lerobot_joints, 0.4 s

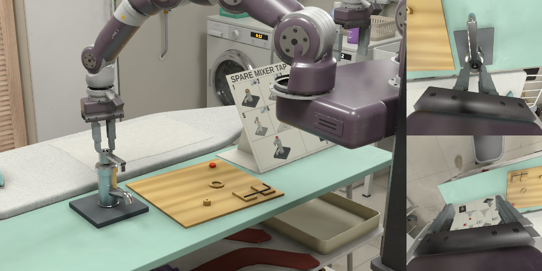R joints 9 1 17 132 0 31 -9, 309 -227 1219, 0 0 -100, -1 100 0, 94. L joints 26 58 22 58 1 42 -40, 513 410 1035, 0 -1 -100, 23 97 -1, 24. Torso joints 935. Base. Camera -834 1079 1621, 76 -55 -35, -58 -81 0
{"right_j1.pos": 8.9, "right_j2.pos": 0.5, "right_j3.pos": 17.3, "right_j4.pos": 131.5, "right_j5.pos": -0.1, "right_j6.pos": 30.7, "right_j7.pos": -9.4, "right_grip.pos": 100, "left_j1.pos": 26.3, "left_j2.pos": 57.7, "left_j3.pos": 22.2, "left_j4.pos": 58.0, "left_j5.pos": 0.8, "left_j6.pos": 42.3, "left_j7.pos": -39.9, "left_grip.pos": 25, "t1.pos": 935.4, "forward.pos": 0.0, "left.pos": 0.0, "turn_left.pos": 0.0}

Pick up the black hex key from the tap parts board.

{"right_j1.pos": -4.7, "right_j2.pos": 7.0, "right_j3.pos": 23.1, "right_j4.pos": 130.3, "right_j5.pos": 0.1, "right_j6.pos": 19.6, "right_j7.pos": -13.5, "right_grip.pos": 14, "left_j1.pos": 26.2, "left_j2.pos": 51.9, "left_j3.pos": 21.7, "left_j4.pos": 61.1, "left_j5.pos": 0.7, "left_j6.pos": 45.5, "left_j7.pos": -39.8, "left_grip.pos": 25, "t1.pos": 935.3, "forward.pos": 0.0, "left.pos": 0.0, "turn_left.pos": 0.0}
